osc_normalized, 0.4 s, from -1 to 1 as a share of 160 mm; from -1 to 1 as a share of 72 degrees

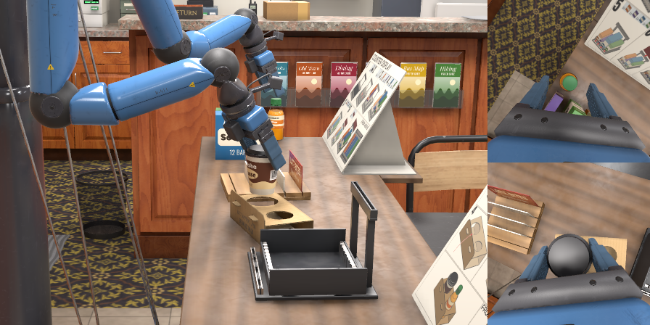R 454 -89 139, 39 32 -86, 64 -77 0, 74. L 413 692 153, 37 21 -91, 50 -86 0, 73. Base. Camera 572 -1699 543, -10 96 -25, 99 10 1

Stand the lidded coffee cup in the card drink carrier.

[-0.004, 0.002, -0.118, -0.007, 0.007, 0.000, -0.49, 0.024, -0.004, -0.164, 0.000, 0.000, 0.000, -0.56, 0.000, 0.000, 0.000]
